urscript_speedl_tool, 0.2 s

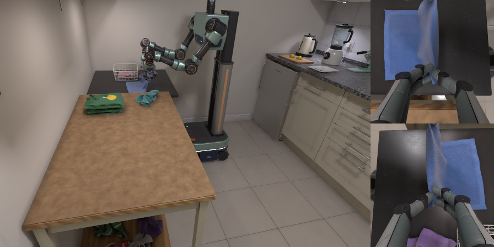R -296 560 1828, 11 91 -40, -96 0 -27, 0, tips 0 -5 145, 12 7 147, -12 10 144. L -253 560 1653, -9 91 40, 98 1 21, 0, tips 0 7 144, 12 -5 147, -12 -8 146. Base. Camera 632, 3 50 87, 100 -5 0

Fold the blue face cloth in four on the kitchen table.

speedl(in_tool([0.000, -0.003, 0.000, 0.00, 0.00, 0.00]), a=5) # right
rq_move(255) # right
set_thumb([0.000, 0.000, 0.000]) # right
set_index([0.000, 0.000, 0.000]) # right
set_middle([0.000, 0.000, 0.000]) # right
speedl(in_tool([0.001, 0.005, 0.004, 0.00, 0.00, 0.00]), a=5) # left
rq_move(255) # left
set_thumb([0.000, 0.000, 0.000]) # left
set_index([0.000, 0.000, 0.000]) # left
set_middle([0.000, 0.000, 0.000]) # left
set_base([0.000, 0.000, 0.00])
